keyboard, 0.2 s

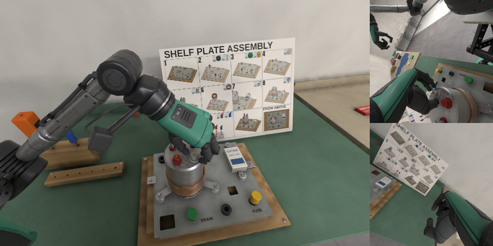R 420 156 175, 0 100 0, -7 -1 100, 10, tips 18 29 107, 17 65 108, 6 44 74, -10 40 66, -22 39 59. L 11 287 218, 9 97 22, -93 0 37, 25, tips 15 -26 124, 24 -66 126, 6 -65 125, -10 -40 59, -22 -41 54. Base. Head 16 34. Camera 493, -2 66 75, 100 4 0

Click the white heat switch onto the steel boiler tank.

L> r1 x1 thumb 0 -2 0 middle 1 0 0 little 1 2 3
